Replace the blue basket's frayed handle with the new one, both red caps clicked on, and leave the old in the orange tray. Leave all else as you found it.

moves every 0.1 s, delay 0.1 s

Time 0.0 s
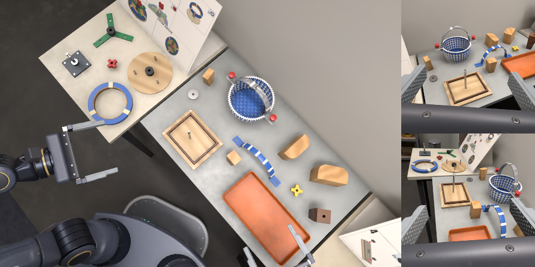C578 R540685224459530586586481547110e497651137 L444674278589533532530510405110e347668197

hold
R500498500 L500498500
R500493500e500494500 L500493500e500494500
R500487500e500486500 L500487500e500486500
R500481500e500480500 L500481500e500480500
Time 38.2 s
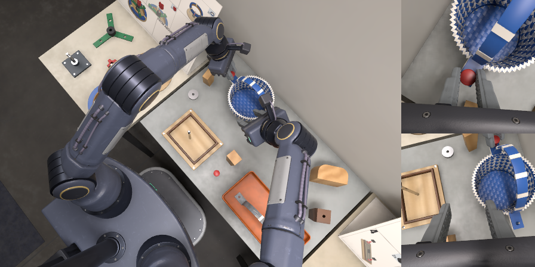C578 R532701302471584546585500553046e527621208 L526728348538591485465500406020e465634301

R475510456497508499500e483485466
R476514458498508499500
R477518459498509499500
R477521460497509499500
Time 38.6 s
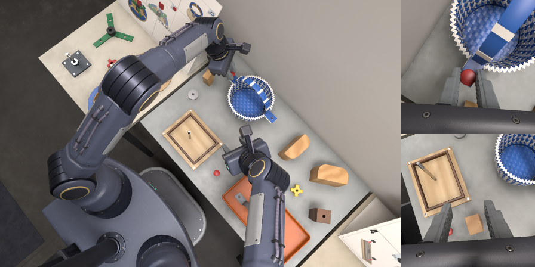C578 R521706283479586547591500542043e518614193 L526728348538591485465500406020e465634301

R480526465497508499500
R484530471498508499500
R490536481498507500500
R494540489498506500497
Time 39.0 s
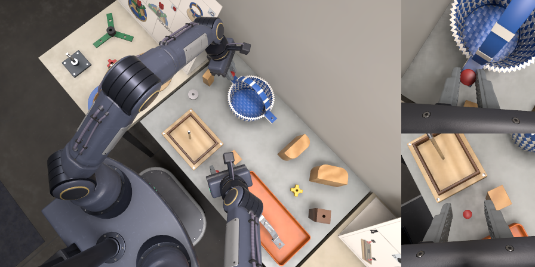C578 R514718269486587546596500530043e513611187 L526728348538591485465500406020e465634301

R498539495499504499500
R499534498499503499500
R499523499
R499513499
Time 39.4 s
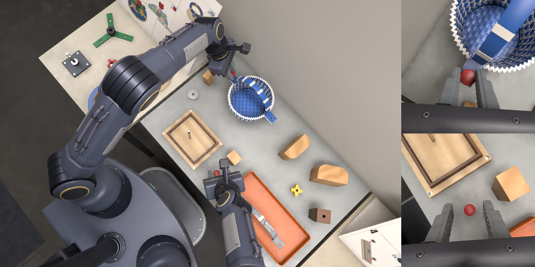C578 R513734267489589545597500524040e520615198 L526728348538591485465500406020e465634301

R499505499
hold
hold
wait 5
R500500500
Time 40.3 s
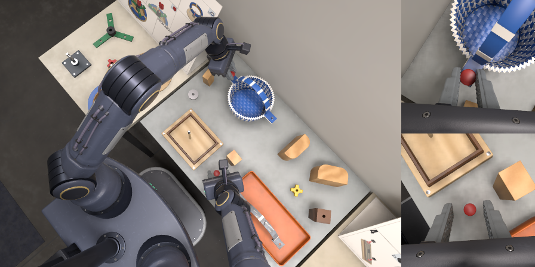C578 R513737267489589545597500524040e523617201 L526728348538591485465500406020e465634301

hold
R499500500
R499500500
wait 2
R499504499
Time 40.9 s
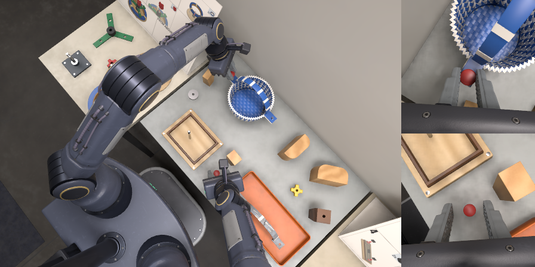C578 R513737268489589545597500524040e523618201 L526728348538591485465500406020e465634301

R499510499
R499517500
R499521500
R499520500
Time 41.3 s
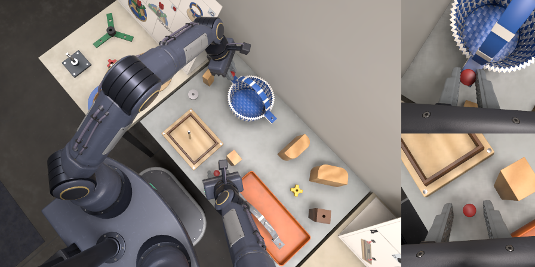C578 R513741268489589545597500524040e526620204 L526728348538591485465500406020e465634301

R499516499501500500460
R499511499
R499507499500500500500
hold
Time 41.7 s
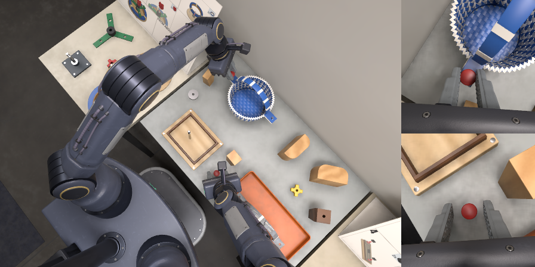C578 R513749268489588546597500524035e533626209 L526728348538591485465500406020e465634301

hold
hold
R500496500
R500490500
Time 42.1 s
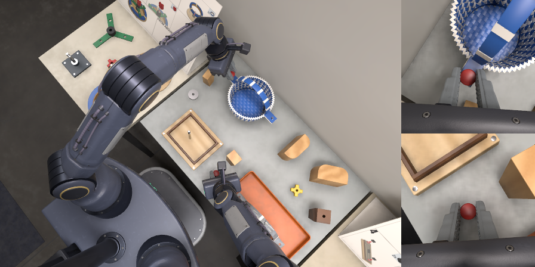C578 R513749268489588545597500524020e533627210 L526728348538591485465500406020e465634301

R500480499
R499471499
R499460500
R501454501
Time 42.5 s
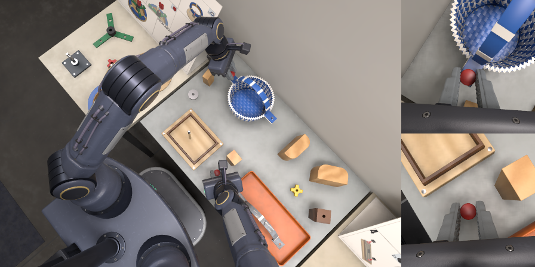C578 R513739268489588546597500524020e527621204 L526728348538591485465500406020e465634301

R508458505e475482473
R516463511e486491481
R527474518e499499495
R535483524
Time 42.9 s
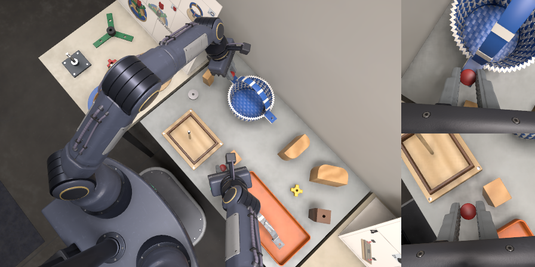C578 R518722271489588546597500524020e516612193 L526728348538591485465500406020e465634302

R541490527
R543493529
R541495530
R539496530
